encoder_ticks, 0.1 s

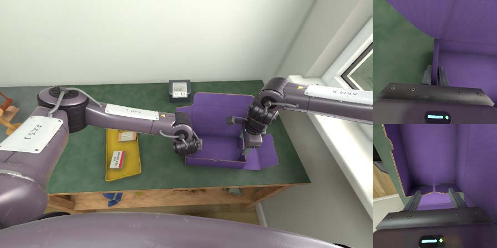R joints 93 41 -115 99 -66 -2 56, 469 -197 79, 1 1 -100, 100 1 1, 71. L joints 73 21 -107 99 -58 -49 161, 479 31 32, 52 -1 -86, 0 -100 1, 14. Torso joints 791. Base. Head 6 54. Camera 125 7 672, 58 6 -81, 10 -100 0
3108,2518,738,3174,1295,2030,2688,71,2880,2287,828,3174,1386,1490,3874,14,791,0,0,2048,2112,2666

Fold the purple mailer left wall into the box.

3092,2516,728,3166,1308,2025,2680,72,2852,2290,845,3159,1391,1462,3842,9,790,0,0,2048,2112,2666
